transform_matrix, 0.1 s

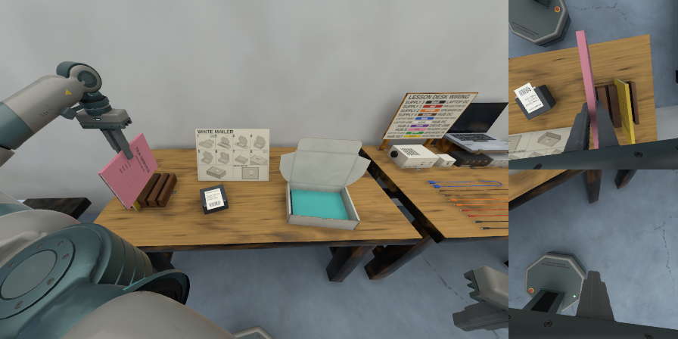R 425 -297 219, 0 0 -100, 1 -100 0, 0. L 300 720 344, 0 1 -100, -55 84 1, 12. Base. Head 33 40. Camera 124 48 707, 64 41 -64, 54 -84 0
right matrix: 1.000 0.007 -0.001 0.425 0.007 -1.000 -0.005 -0.297 -0.001 0.005 -1.000 0.219; gripper: 0.000
left matrix: -0.837 -0.547 0.000 0.300 -0.547 0.837 0.007 0.720 -0.004 0.006 -1.000 0.344; gripper: 0.012
base: 0.000 0.000 0.000
head: 0.569 0.699

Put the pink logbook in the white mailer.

right matrix: 1.000 0.007 -0.001 0.426 0.007 -1.000 -0.003 -0.297 -0.001 0.003 -1.000 0.218
left matrix: -0.911 -0.412 -0.004 0.312 -0.412 0.911 0.005 0.675 0.002 0.006 -1.000 0.363; gripper: 0.000
